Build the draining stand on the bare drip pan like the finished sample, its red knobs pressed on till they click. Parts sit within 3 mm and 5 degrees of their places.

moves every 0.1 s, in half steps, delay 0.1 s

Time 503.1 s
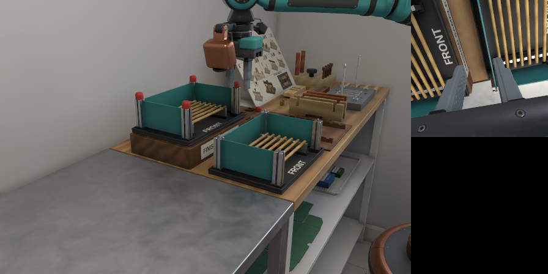C521 R519557498502600503583500444036

R497502649515500490500
R498510654515500490500
R496514655515498490500
R496516655515498490500
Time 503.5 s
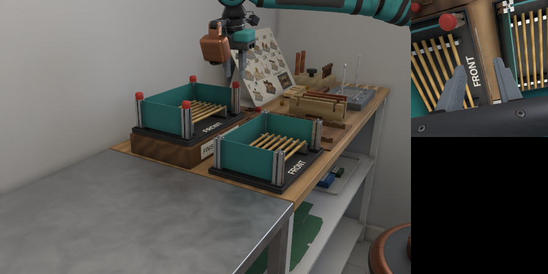C521 R518556520506599509583500444036

R496516655516498492500
R495516655518500491500
R495516655518500491500
R496516656517500489500
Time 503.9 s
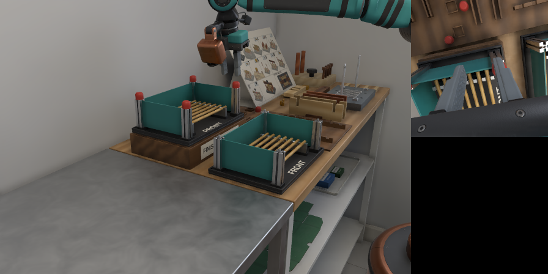C521 R517559544511598517583500445036

R496514656515500490500
R496514656515498490500
R497514654516498492500
R495516655516498492500
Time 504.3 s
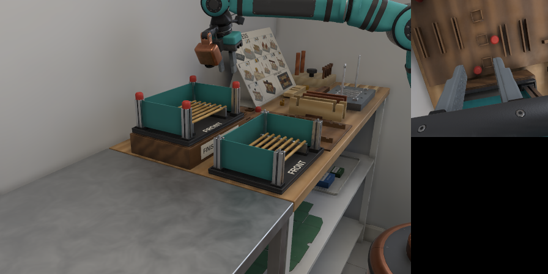C521 R516561568517596524583499445036

R496514654516500492500
R494516655515500490500
R496520654515500490500
R496536646515500490500
